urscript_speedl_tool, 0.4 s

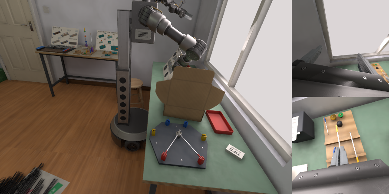R 424 560 1157, 66 75 -4, -7 0 -100, 3. L 460 57 1691, 92 34 -18, -26 21 -94, 110. Base. Camera 1395, 4 52 85, 100 -7 0

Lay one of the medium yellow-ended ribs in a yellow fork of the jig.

speedl(in_tool([0.206, 0.115, -0.083, -0.03, -0.07, 0.03]), a=5) # right
rq_move(255) # right
speedl(in_tool([0.000, 0.000, 0.000, 0.00, 0.00, 0.00]), a=5) # left
rq_move(0) # left
set_base([0.000, 0.000, 0.000])
